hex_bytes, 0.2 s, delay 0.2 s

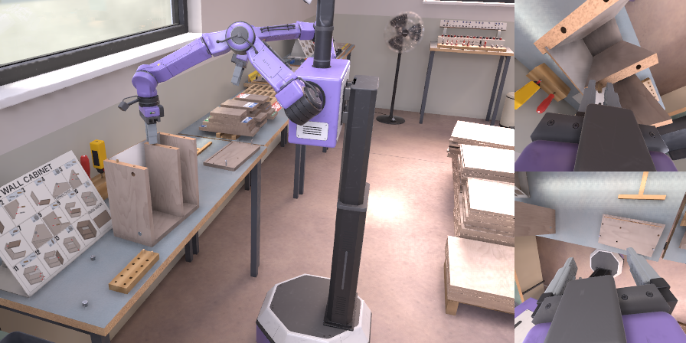R -91 491 2013, -29 91 -30, 2 32 95, 94. L -358 563 1475, 0 100 0, 44 0 -90, 19. Base. Camera 1663, 0 42 91, 100 -1 0

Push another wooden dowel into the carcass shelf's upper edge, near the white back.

8008008008008008000008098017BE800800800CB8800800800
